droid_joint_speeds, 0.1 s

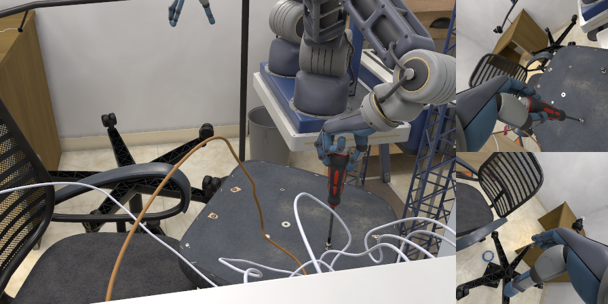R joints -18 -14 11 132 -29 32 50, 521 8 951, 0 0 -100, 100 0 0, 81, tips 13 -10 103, 18 89 104, 3 90 105, -11 90 102. L joints 59 41 -38 84 -133 -98 28, 337 579 859, 4 -2 -100, -69 72 -4, 21, tips 12 -20 104, 19 -53 105, 4 -55 105, -8 -36 47. Torso joints 359. Camera 650 1224 1289, -16 -84 -51, -98 18 1

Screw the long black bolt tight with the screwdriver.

[0.00, 0.00, 0.00, 0.00, 0.00, 0.00, 0.00, 0.00, 0.000, 0.000, 0.000, 0.000, 0.000, 0.000, 0.000, 0.000, 0.000, 0.000, 0.000, 0.000, -0.33, -0.45, -0.41, 0.98, 0.87, 1.10, 1.15, 0.93, 0.000, 0.000, 0.000, 0.000, 0.000, 0.000, 0.000, 0.000, 0.000, 0.000, 0.000, 0.000, 0.000]
